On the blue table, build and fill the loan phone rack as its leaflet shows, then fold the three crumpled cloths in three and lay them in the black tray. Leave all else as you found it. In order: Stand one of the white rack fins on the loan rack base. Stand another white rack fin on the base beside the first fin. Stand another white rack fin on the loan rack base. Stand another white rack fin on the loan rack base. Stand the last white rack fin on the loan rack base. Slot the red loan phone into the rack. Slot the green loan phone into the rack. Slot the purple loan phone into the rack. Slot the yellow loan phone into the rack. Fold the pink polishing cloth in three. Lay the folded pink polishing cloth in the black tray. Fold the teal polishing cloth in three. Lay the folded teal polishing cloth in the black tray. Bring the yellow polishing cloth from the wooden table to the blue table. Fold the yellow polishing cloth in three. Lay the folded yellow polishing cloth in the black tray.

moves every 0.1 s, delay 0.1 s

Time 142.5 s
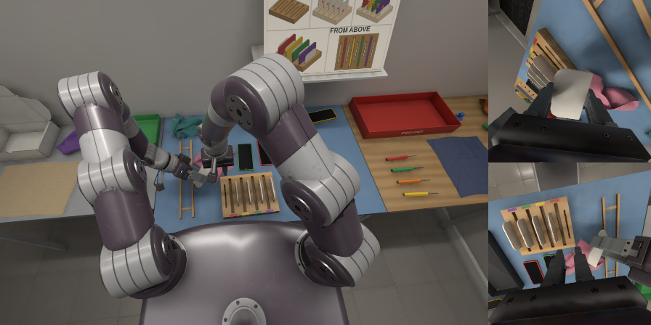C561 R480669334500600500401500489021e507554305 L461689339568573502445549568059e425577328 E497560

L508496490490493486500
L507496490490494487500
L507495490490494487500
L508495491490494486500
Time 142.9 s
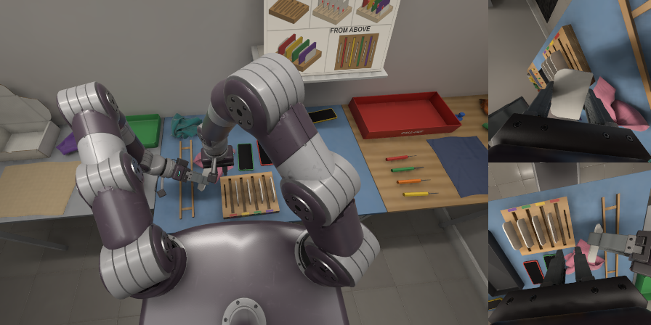C561 R480669334500600500401500489021e507554305 L464687335581558499451570553059e420584329 E497560

L507495491490494487500
L507495490489494487500
L507495491489493487500
L507494491490493486500
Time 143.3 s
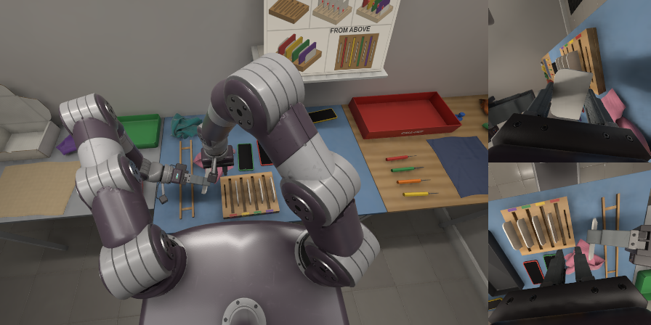C561 R481669334500600500401500489021e507554305 L467685331592540499463586536059e415593329 E497560

L506494491490494486500
L506495491490494487500
L506495491490494487500
L506495492490494487500
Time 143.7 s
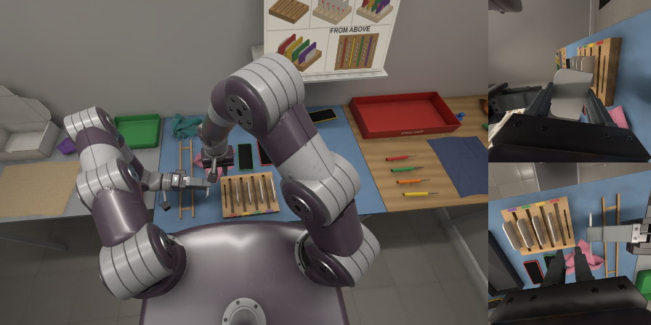C561 R481669334500600500401500489021e507554305 L469683328598521503479596518059e411602328 E497560

L508495493491494488500
L511496494492494489500
L519497497494496492500e514514500
L526498500
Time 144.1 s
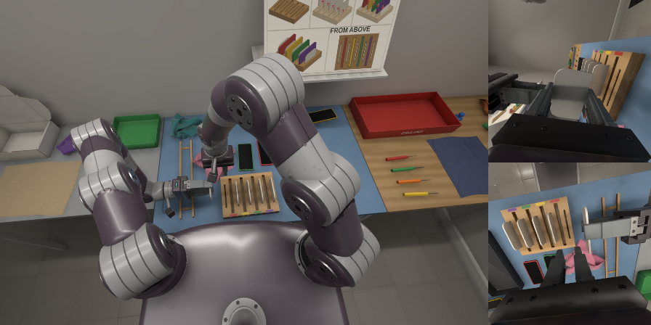C561 R481669334500600500401500489021e507554305 L473681325599503511496600503059e409611327 E497560

L525499501499499500500
L519500501
L510499500
hold
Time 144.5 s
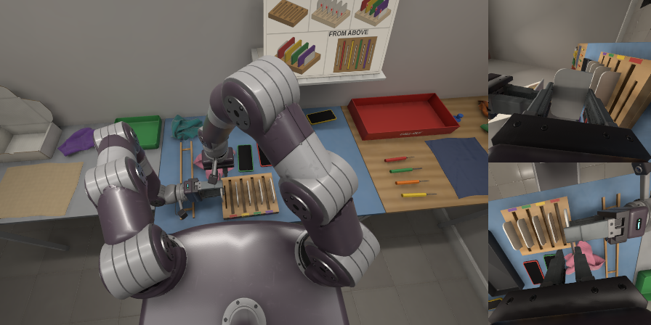C561 R480672334500600500401500489021e505555306 L482684326599500512500600499059e418615330 E497560

hold
hold
hold
hold
L502500500
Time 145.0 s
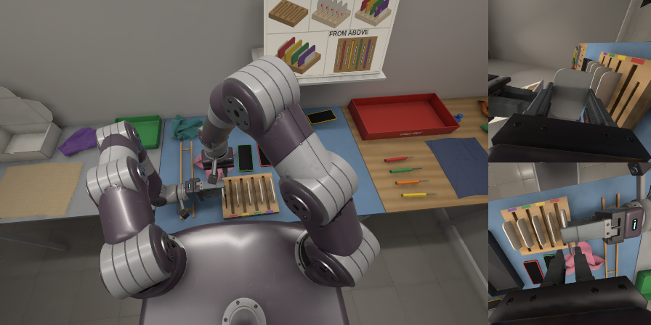C561 R480672334500600500401500489021e506555306 L483684326599500512500600500059e419615330 E497560

hold
hold
R501503499
R502506499500500500497
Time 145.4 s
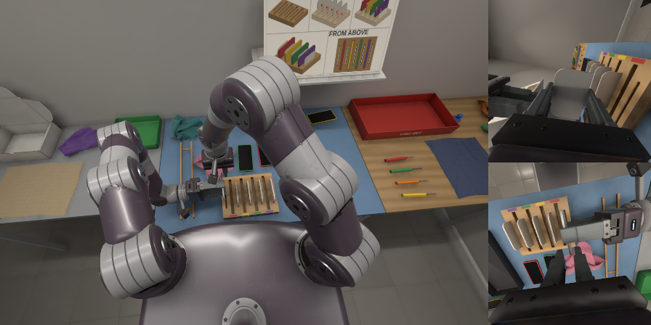C561 R480672334500600500401500489021e506555306 L483684326599501512500600500059e420616330 E497560

R502509499
R501512499500500500496
R501514499
R501513499
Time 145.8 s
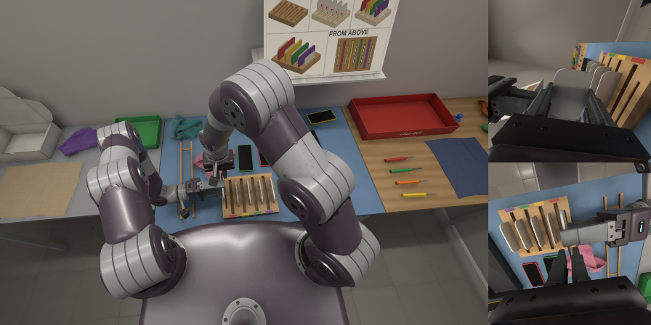C561 R481676334500600500401500489013e504558308 L483684326599501512499600500059e420616330 E497560

R501510499
R501507499
R501503499
hold
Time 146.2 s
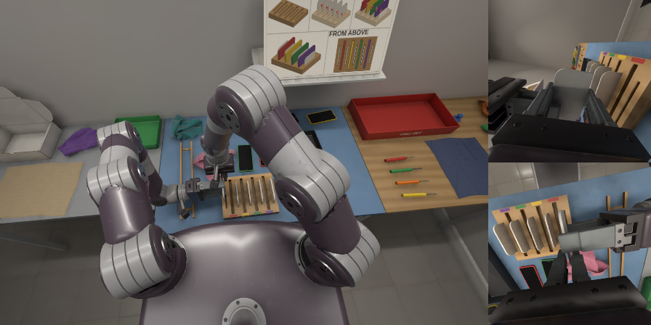C561 R481681334500600500401500489013e502562309 L483684326599501512499600500059e420616330 E497560

hold
R501499499500500500486
hold
hold
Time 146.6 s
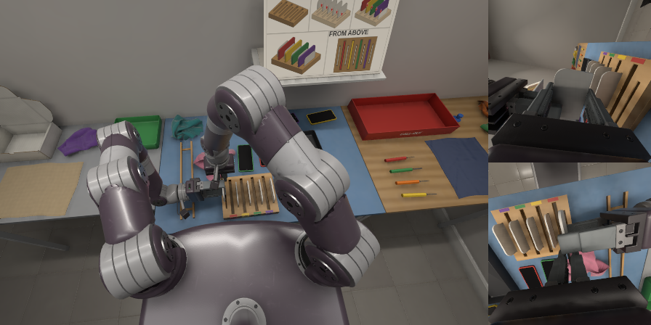C561 R481681334500600500401500489003e502562309 L483684326599500512500600500059e420616330 E497560

hold
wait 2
L501499500500500500513
hold
hold
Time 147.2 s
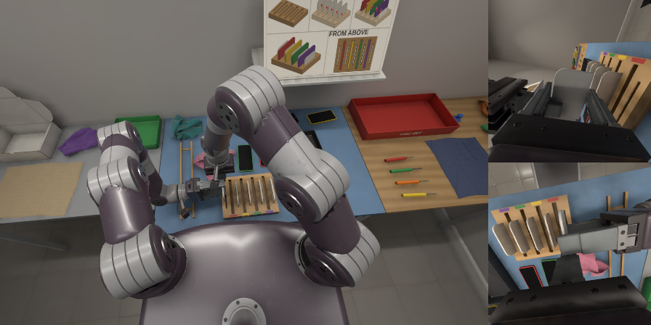C561 R481681334500600500401500489003e502562310 L483684326599500512500600500072e420616330 E497560

hold
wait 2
L497499498
L491499497
L483499497
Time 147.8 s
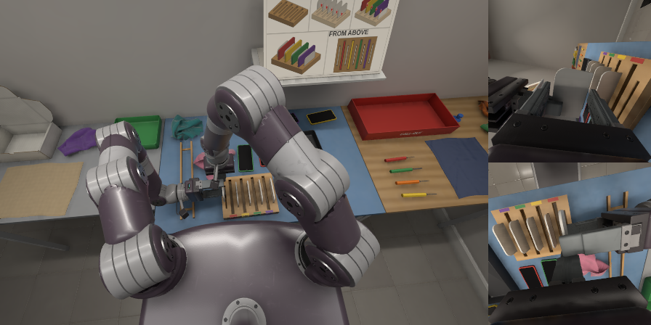C561 R481681334500600500401500489003e502562309 L481684326599500512500600499072e419616330 E497560

L478500497501500501500
R501500499 L479500499501499503500
R501501499 L483500502501498506500
R502506500 L487501506502497511500
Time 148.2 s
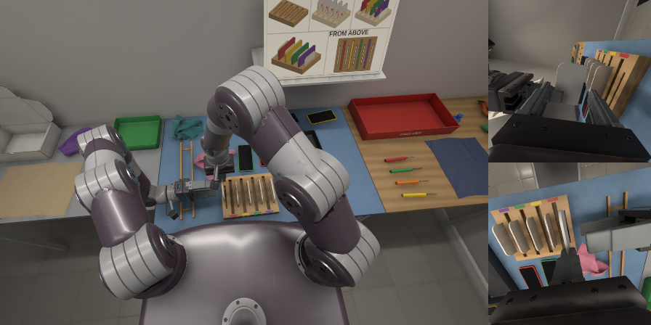C561 R481681334500600500401500489003e502562310 L473684326599503514497600501072e411614326 E497560

R502511500 L490502510504496515500
R502516500 L492503511504495516500
R502519499 L492502512504494516503
R501520500 L491502512504495516500
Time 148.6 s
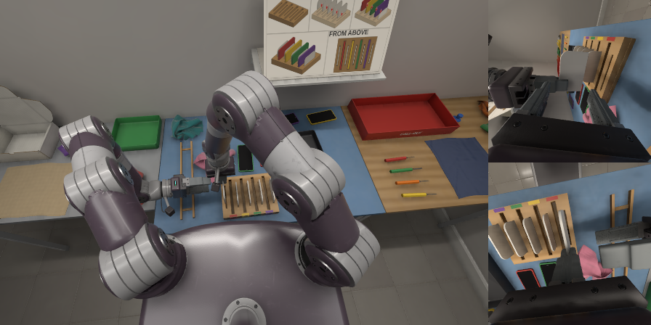C561 R481688334501600500401501489003e501566312 L468685330595523521475597505072e408604324 E497560

R501520499 L491502512504495516500
R502519499 L491502513504494516500
R502518500 L491501512504494515500
R501514500 L491501512503495516500
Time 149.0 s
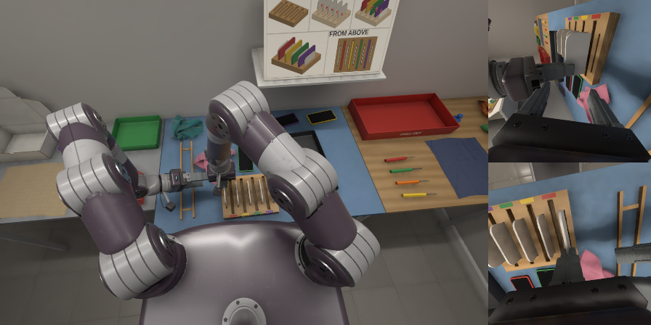C561 R481697334501600500401500489003e498573315 L463687336585544531452587507073e410593323 E497560

R502510498 L490500513504495516500
R502505498501500499500 L490500512504495515500
R501501499 L490501512504494515500
L490501512504494515500
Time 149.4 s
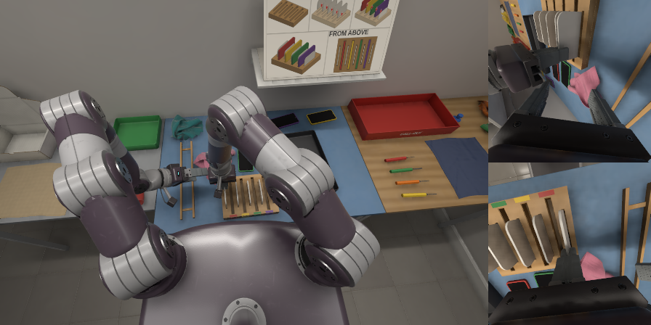C561 R481700334500600501401500489003e497577316 L458688342569560540432573508075e415584323 E497560

L490500512504494516503
L490500512504494516500
L489500512504495516500
L489500512503495516500
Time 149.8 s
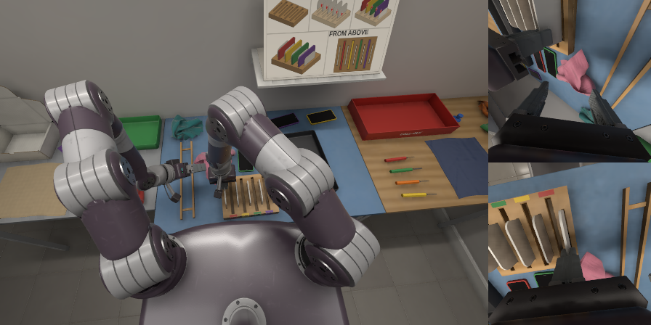C561 R481700334500600501401500489003e497577316 L453688348550572549416554505078e422578323 E497560

L489499511503494516500
L489499512504494516500
L489499512504494516500
L488498512504494516500
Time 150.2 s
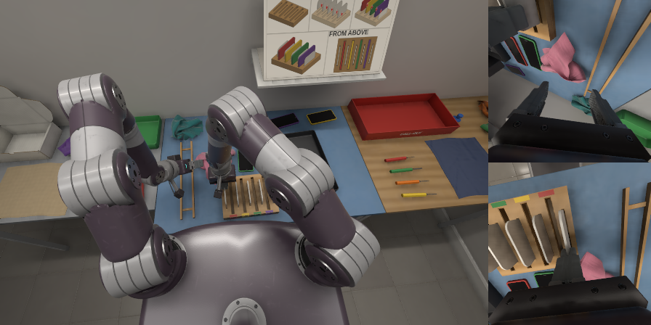C561 R481700334500600501401500489003e497577316 L448689353527578556405533500078e430574323 E497560

L488498511504494516503
L489498512504494516500
L490499511504495515500
L492498508503496512500
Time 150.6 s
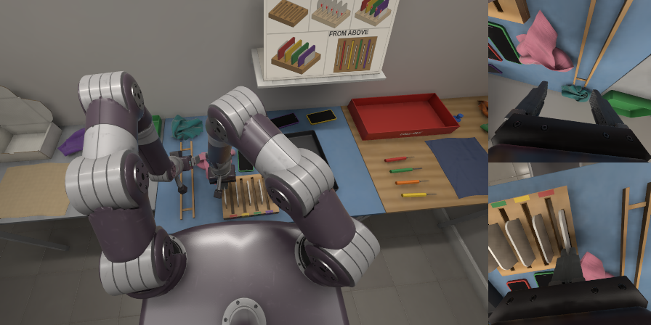C561 R481700334500600501401500489003e497577316 L443688359503578562401510493081e439573324 E497560

L495498505502497508500
L498499502501498504500
L500499500
hold
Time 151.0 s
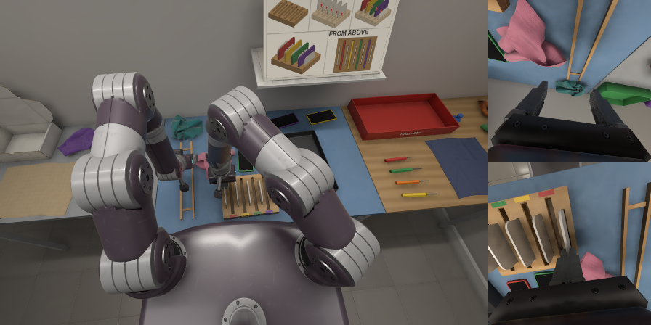C561 R481700334500600501401500489003e497577316 L440688361493577564400500490081e444574325 E497560

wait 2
R501500498
R500502498
R500503499
R501503499
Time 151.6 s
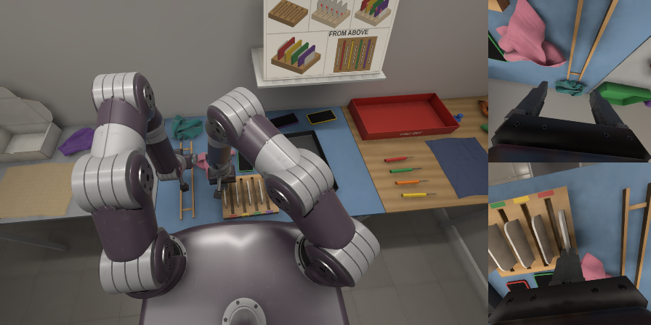C561 R481701334500600500401501489003e496578316 L440688361493577564401500490081e444574325 E497560

R501503499
R501504499
R501504499
R501503499
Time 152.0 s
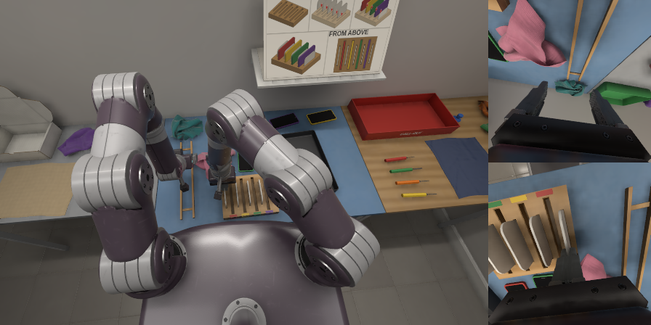C561 R481703334500600501401500489003e496579316 L440688361493577564401500490081e444574325 E497560

R501504499
R501504499
R501503499
R501503499
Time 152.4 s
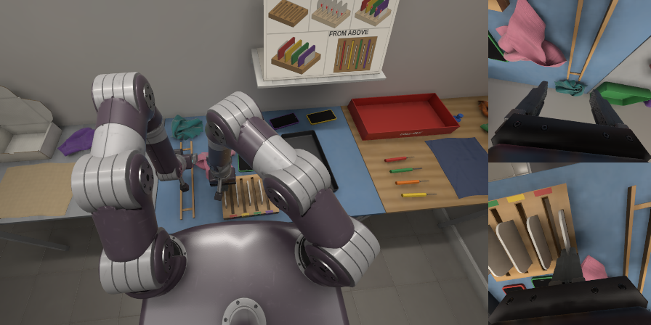C561 R481705334500600501401500489003e496581317 L440688361493577564401500490081e444574325 E497560

R501504499
R501504499
R501504499
R501499499
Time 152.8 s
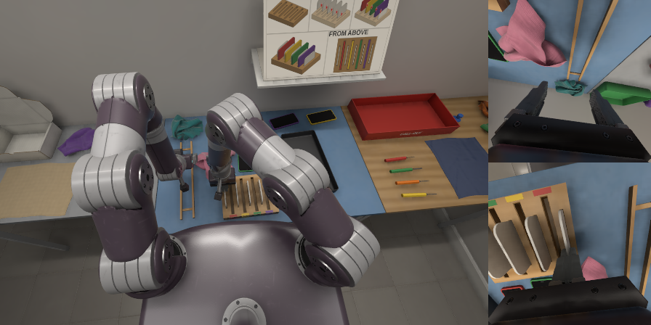C561 R481706334500600500401500489003e495583318 L440688361493577564401500490081e444574325 E497560

hold
R501499499
hold
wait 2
R501499499500500500510
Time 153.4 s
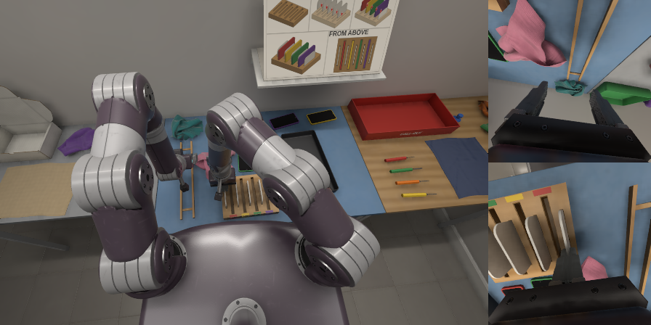C561 R481706334500600500401500489003e495582317 L440688361493577564401500490081e444574325 E497560

R501499499500500500509
hold
hold
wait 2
R501495499
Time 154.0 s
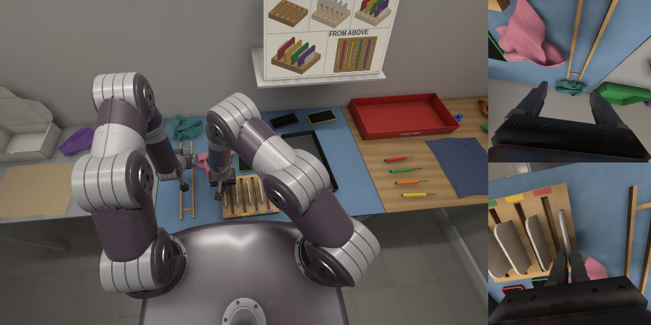C561 R481706334500600500401501489012e495582317 L440688361493577564401500490081e444574325 E497560

R501488499
R501480499
R503475499
R511472500
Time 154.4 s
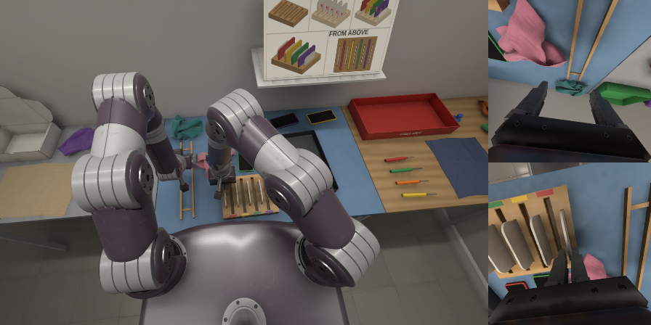C561 R481701334500600501401500489012e496578316 L440688361493577564401500490081e444574325 E497560

R522470500
R533471501
R541473501500500500503 L502499499
R547479500 L508499501499500500500
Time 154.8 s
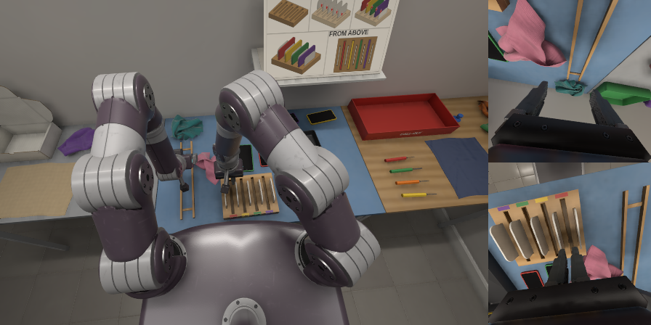C561 R490689334500600501401500489012e505566314 L440688361493577564401500490081e444574325 E497560

R550487499 L516500503498500500500
R552492499 L528501506496500500500
R553494498500500499503 L538502508494500499500
R554495498 L543502509493500499500
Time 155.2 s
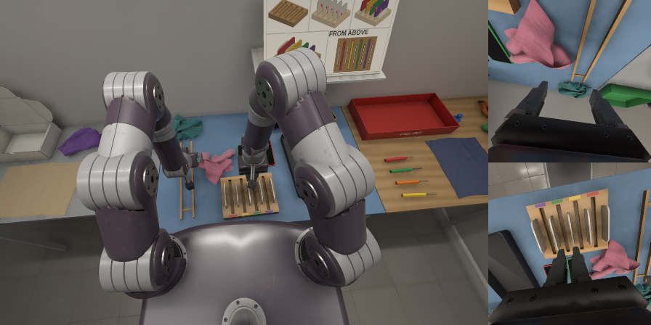C561 R510682334499600501401499489015e519558316 L447689363493579561401499490081e451573325 E497560

R554495498 L544502510493500499500
R554495497499499499500 L544502509493500499500
R553494497499499499504 L543502508493501499500
R553494498500500499500 L543502509493501499500
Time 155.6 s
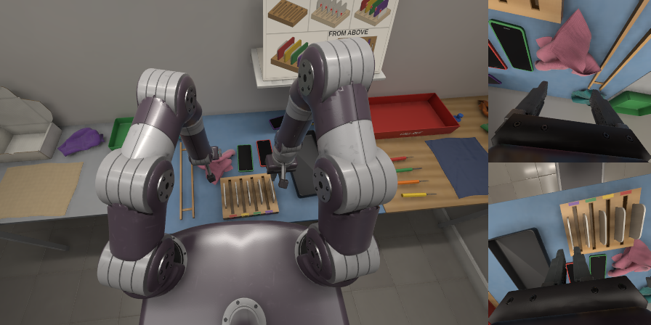C561 R533680333499600500401499489018e535554317 L465690367494585552401499489081e466572324 E497560

R553495498 L543503509493500499500
R552495497 L544504509493500499500
R550495497 L545506509493500499500
R538496497 L543508508494500498500
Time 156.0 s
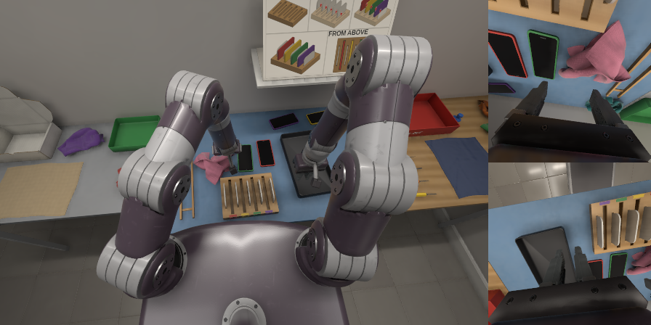C561 R555677332499600500401499489022e553552315 L485692371494590543401499490081e478574324 E497560

R524497498500500499503 L540509507495500498500
R514498499 L539509508495500499500
L541510508494500499500
L543512506494500499500
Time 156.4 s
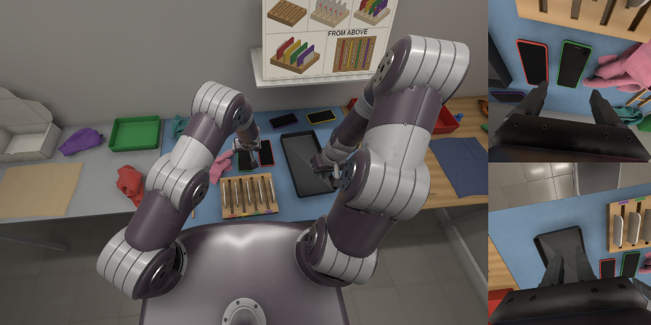C561 R567676332499600500401499489025e561552312 L503696375495594535401499489081e488582324 E497560

L543514505494500499500
L536516504495500499500
L524519501
L513519500
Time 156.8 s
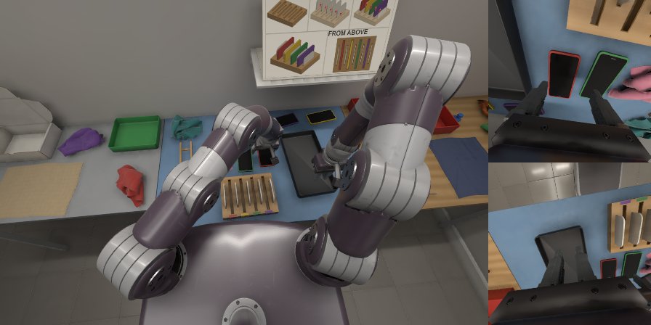C561 R567676332499600500401499489025e561552312 L522703377496596526401499489081e496596323 E497560

L506515500500500499500
L502509499
hold
hold
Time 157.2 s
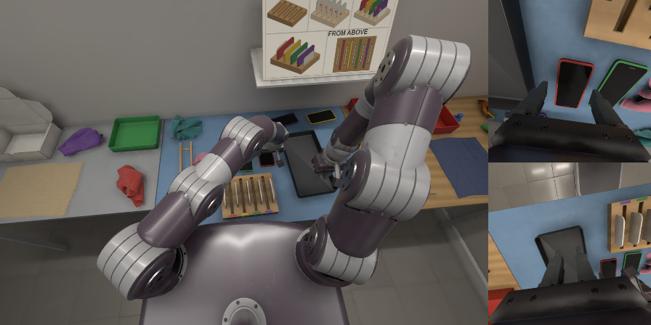C561 R567676332499600500401499489025e561552312 L527710377497597525401499490081e498605323 E497560

L498499499
hold
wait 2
R498499499 L498499499
L497499499
